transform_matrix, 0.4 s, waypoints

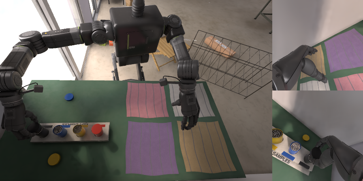R 467 -573 951, 1 0 -100, 98 -17 1, 41, tips 15 18 124, 24 73 125, 7 74 125, -11 43 56, -22 42 51. L 576 59 987, -1 0 -100, -100 0 1, 96, tips 15 12 123, 21 -106 124, 4 -106 125, -13 -107 122, -28 -104 102. Base. Camera 739 -220 1529, -52 19 -83, 26 96 6
right matrix: 0.174 0.985 0.012 0.467 0.985 -0.174 0.001 -0.573 0.003 0.011 -1.000 0.951; gripper: 0.041; thumb: 0.015 0.018 0.124; index: 0.024 0.073 0.125; middle: 0.007 0.074 0.125; ring: -0.011 0.043 0.056; little: -0.022 0.042 0.051
left matrix: 0.003 -1.000 -0.006 0.576 -1.000 -0.003 -0.001 0.059 0.001 0.006 -1.000 0.987; gripper: 0.096; thumb: 0.015 0.012 0.123; index: 0.021 -0.106 0.124; middle: 0.004 -0.106 0.125; ring: -0.013 -0.107 0.122; little: -0.028 -0.104 0.102
base: 0.000 0.000 0.000

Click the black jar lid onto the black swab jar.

right matrix: 0.174 0.985 0.003 0.459 0.985 -0.174 -0.003 -0.582 -0.003 0.003 -1.000 0.927; gripper: 0.026; thumb: 0.018 0.057 0.110; index: 0.021 0.052 0.119; middle: 0.006 0.054 0.118
left matrix: 0.003 -1.000 -0.006 0.577 -1.000 -0.003 -0.001 0.059 0.001 0.006 -1.000 0.986
